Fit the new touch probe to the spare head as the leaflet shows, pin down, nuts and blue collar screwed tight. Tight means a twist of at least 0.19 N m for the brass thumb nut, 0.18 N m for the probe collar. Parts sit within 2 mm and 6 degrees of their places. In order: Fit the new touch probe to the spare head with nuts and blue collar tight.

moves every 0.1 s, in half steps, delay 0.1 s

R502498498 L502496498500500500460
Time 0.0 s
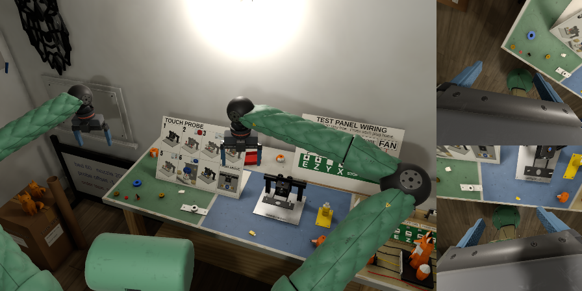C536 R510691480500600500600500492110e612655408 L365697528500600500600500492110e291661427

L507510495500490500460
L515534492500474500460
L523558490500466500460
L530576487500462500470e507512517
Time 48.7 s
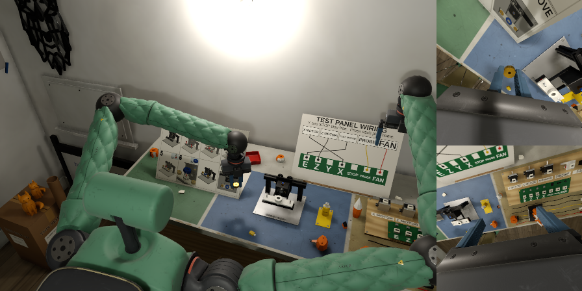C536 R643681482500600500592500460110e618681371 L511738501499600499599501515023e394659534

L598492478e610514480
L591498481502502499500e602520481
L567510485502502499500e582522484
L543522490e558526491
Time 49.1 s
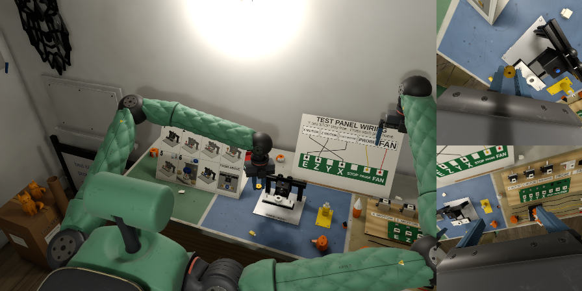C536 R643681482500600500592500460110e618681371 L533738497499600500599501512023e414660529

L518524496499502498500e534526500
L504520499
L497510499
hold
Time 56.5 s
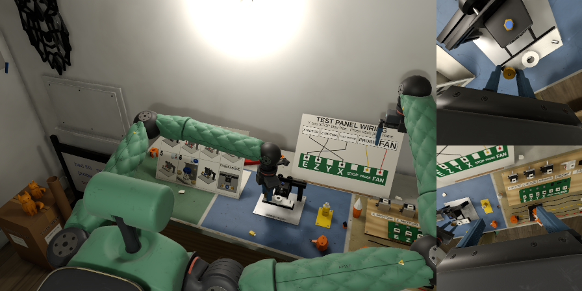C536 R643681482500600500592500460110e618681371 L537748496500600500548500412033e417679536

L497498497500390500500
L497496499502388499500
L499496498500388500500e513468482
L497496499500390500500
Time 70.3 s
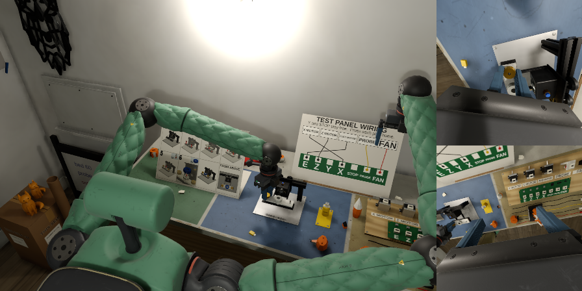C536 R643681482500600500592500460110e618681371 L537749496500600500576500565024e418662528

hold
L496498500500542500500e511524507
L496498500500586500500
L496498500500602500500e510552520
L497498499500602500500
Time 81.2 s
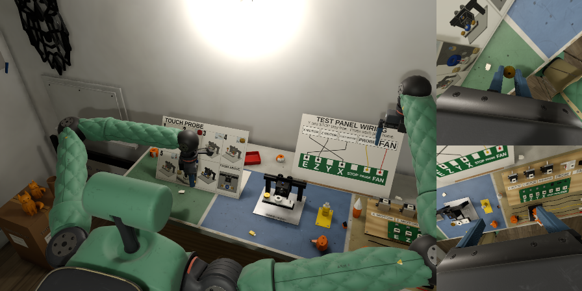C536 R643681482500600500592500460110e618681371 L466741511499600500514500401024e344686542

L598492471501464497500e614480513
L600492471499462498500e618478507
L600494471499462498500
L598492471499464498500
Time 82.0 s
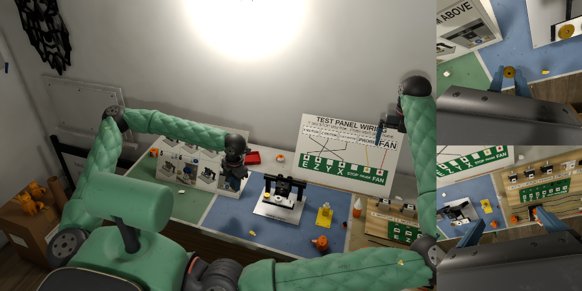C536 R643681482500600500592500460110e618681371 L510739499499600500564501423024e391675541

L596494472499464498500e606492475
L598492471499462498500
L596492472502464499500
L598492471502464499500
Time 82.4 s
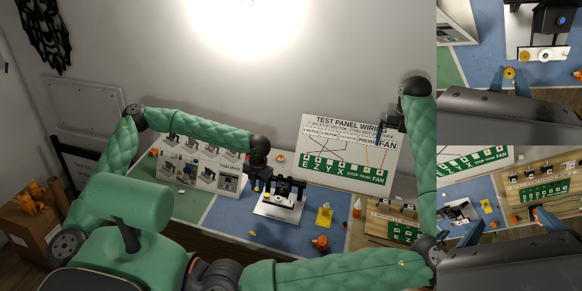C536 R643681482500600500592500460110e618681371 L532738494499600500582501443024e413672535

L598492471501462497500e604500458
L594492473501462497500e600498454
L586496474501464497500e592502455
L567510479499466498500e576510463
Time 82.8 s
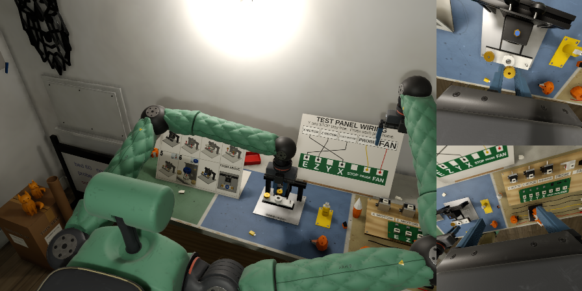C536 R643681482500600500592500460110e618681371 L553738488499600500595501468024e432670525

L541522489499472498500e554518478
L518524496501484497500
L504520499
L496508500500498500500
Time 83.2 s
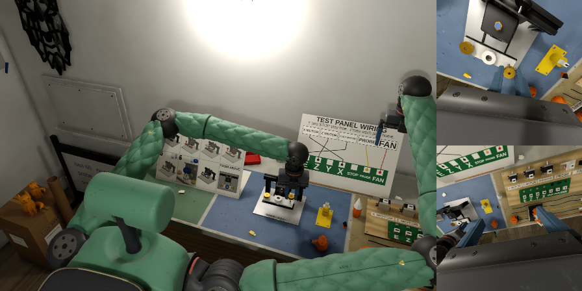C536 R643681482500600500592500460110e618681371 L559743486500600500598500481024e438672523

L496500500
hold
hold
hold
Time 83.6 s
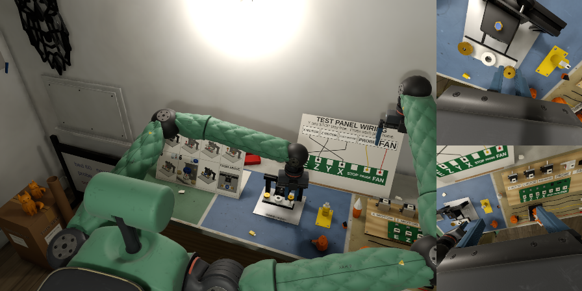C536 R643681482500600500592500460110e618681371 L559743486500600500598500482024e438672523

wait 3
L497498497
L497500497
L497504499
L497506499
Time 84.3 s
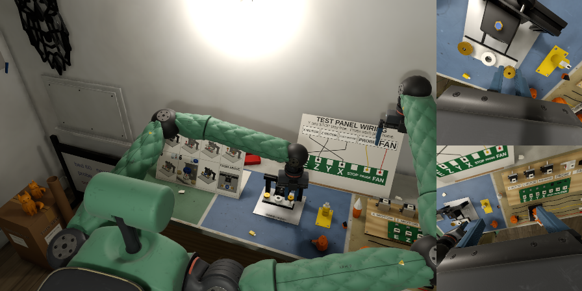C536 R643681482500600500592500460110e618681371 L559744486500600500598500482024e438672523

L497508499
L499508498
L499508498
L497506497
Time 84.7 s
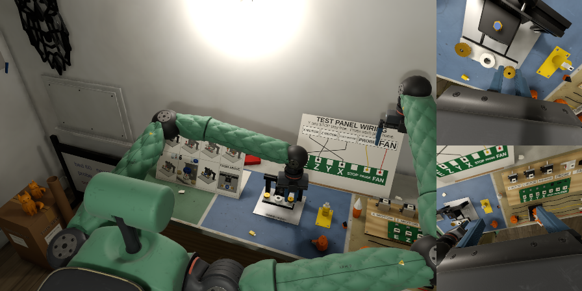C536 R643681482500600500592500460110e618681371 L559746486500600500598500482024e438674523

L497506497
L497504499
hold
hold
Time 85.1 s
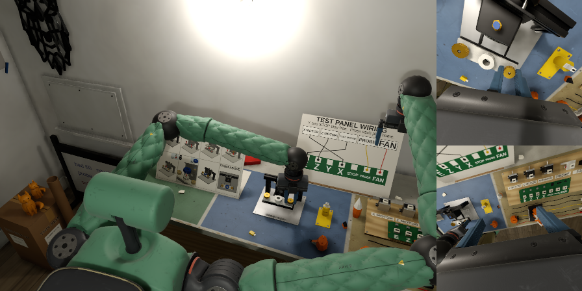C536 R643681482500600500592500460110e618681371 L559748486500600500598500482024e438674524

L497500499500546500500e511524502
L497500499500592500500
L497500499500610500500e512550510
L497500499500614500500
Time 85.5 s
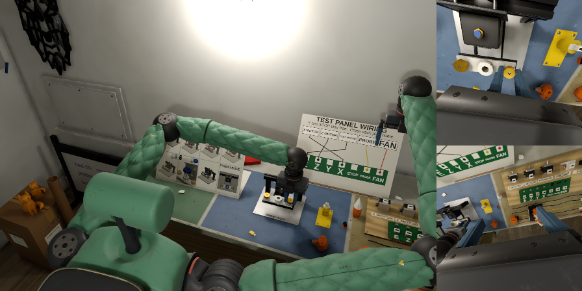C536 R643681482500600500592500460110e618681371 L559748486500600500576500434024e438679525

L499502498500614500500e514546508
L499502498500614500500
L499502498500612500500e512540504
L499502498500612500500
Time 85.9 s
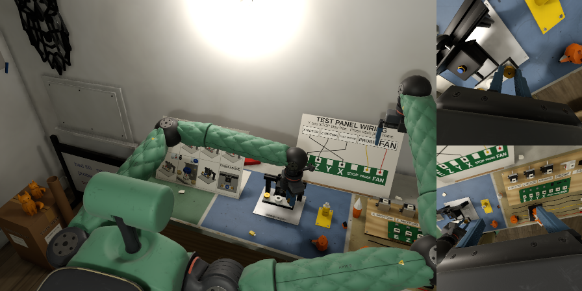C536 R643681482500600500592500460110e618681371 L558748487500600500512500401024e439685527

L499502496500612500500e512542504
L499502496500612500500
L499502496498612501500e513538501
L499502496498612501500
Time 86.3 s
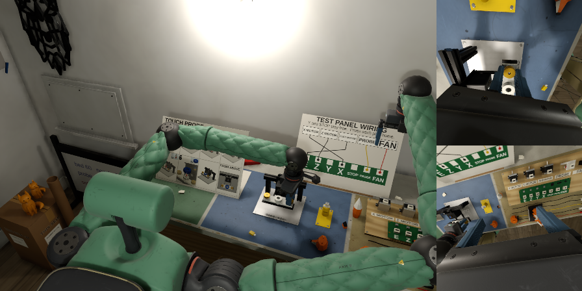C536 R643681482500600500592500460110e618681371 L558748487500600501436500424024e439691529

L499502496499612498500e513532499
L499502496499612498500
L499502496500614500500e511534500
L499502496500614500500
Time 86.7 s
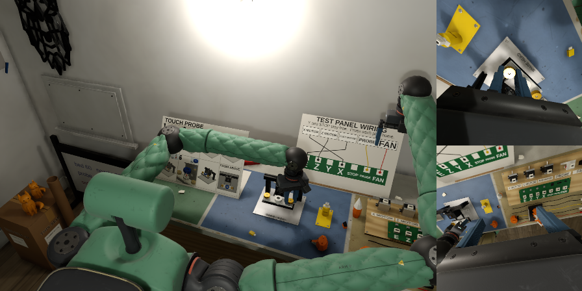C536 R643681482500600500592500460110e618681371 L559748487500600500400500506024e440697530

L499502496498612501500e512528498
L499502496498610501500
L499502496500614500500e510528498
L499502496500616500500
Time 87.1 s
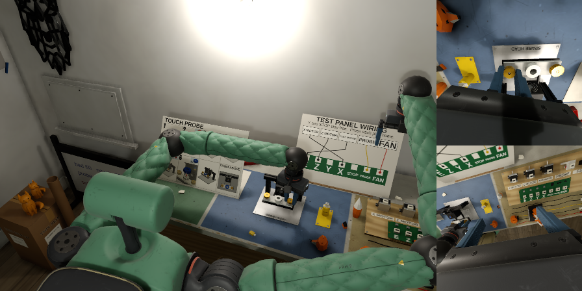C536 R643681482500600500592500460110e618681371 L559748487500600500437500577024e440701530

L497502497500614500500e513520495
L497502497500604500510
L497502497500566500500
L497500497500520500500
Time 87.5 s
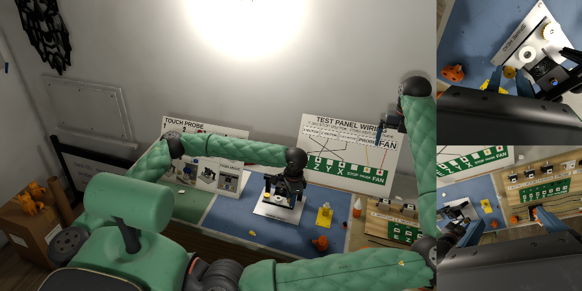C536 R643681482500600500592500460110e618681371 L559748486500600500502500600034e440704530

L497496497500462500500
L497496497500418500500e507496495
L497496499500398500500
L497496499500396500500e508488493
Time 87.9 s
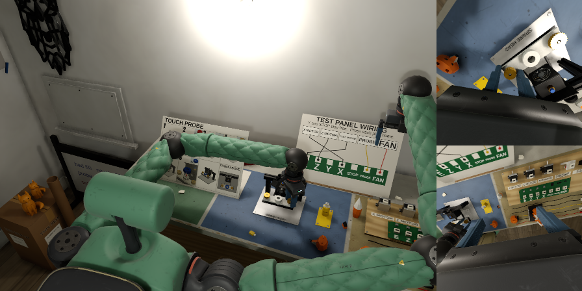C536 R643681482500600500592500460110e618681371 L559748486500600500455500589034e440702530

L497498499500396500500
L497496499500394500500
L497494499500394500500e509492495
L496496500500396500500
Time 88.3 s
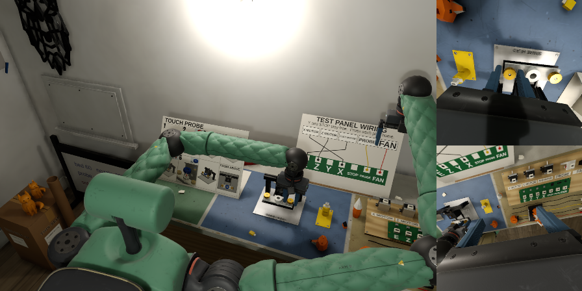C536 R643681482500600500592500460110e618681371 L559748486500600500405500532034e440699530

L496496500502396499500e508486493
L497498499502394499500
L499496498500396500500e510490492
L497496499500396500500
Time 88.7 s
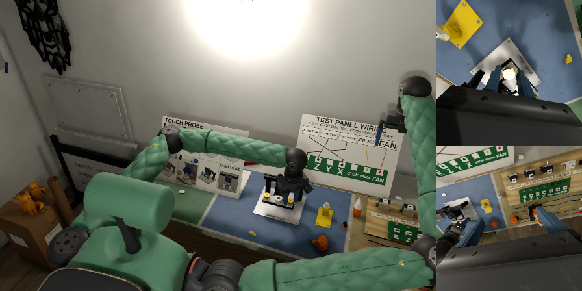C536 R643681482500600500592500460110e618681371 L559748486500600500410500456034e439694529

L497496499500396500500e509482490
L497498499500394500500
L497496499500394500500
L497496497499398498500e510488492
